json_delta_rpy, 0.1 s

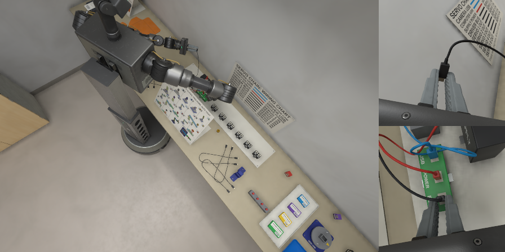R 379 -453 852, 14 44 -89, 95 -31 0, 12. L 540 -211 1087, 36 -93 0, -49 -19 -85, 12. Base. Camera -386 -664 2284, 30 13 -94, 55 -84 6

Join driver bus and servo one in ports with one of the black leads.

{"right": {"position": {"x": 0.0, "y": 0.0, "z": -1.3}, "grip": 0.00}, "left": {"grip": 0.00}}
